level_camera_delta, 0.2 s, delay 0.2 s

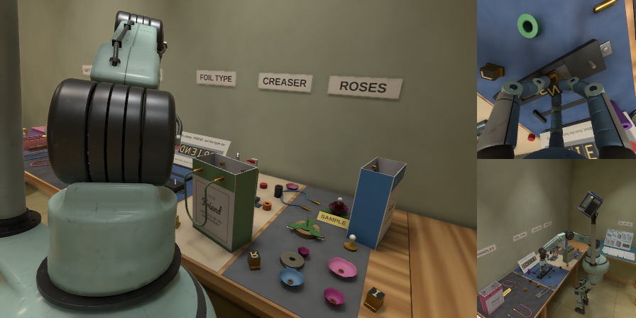R -329 340 912, 4 100 -3, 4 3 100, 18, tips 0 -20 146, 10 6 143, -17 10 146. Base. Camera 396, 2 31 95, 100 -5 0

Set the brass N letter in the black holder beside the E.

R501504499499498499485t499513494i496498499m513486491
